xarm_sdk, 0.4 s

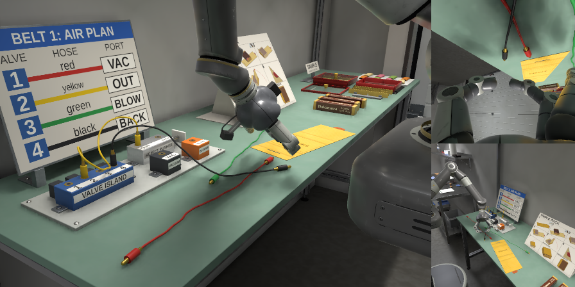R 453 -245 74, -26 -62 -74, 87 -49 11, 22, tips 0 -24 158, 30 124 157, 0 22 160, -30 123 159. Camera 14 598 406, 57 -75 -34, -79 -61 1
arm.set_servo_cartesian([453.2, -244.6, 74.4, 171.9, 41.3, 55.1])
arm.set_gripper_position(125)
arm.move_thumb(0.0, -23.9, 157.9)
arm.move_index(30.3, 124.3, 157.0)
arm.move_middle(0.0, 21.7, 159.9)
arm.move_ring(-30.3, 122.7, 158.8)

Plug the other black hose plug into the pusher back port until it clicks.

arm.set_servo_cartesian([453.9, -246.0, 60.4, 171.7, 41.0, 55.3])
arm.move_thumb(0.0, -23.7, 157.9)
arm.move_middle(0.0, 21.6, 160.0)
arm.move_ring(-30.3, 125.2, 156.4)
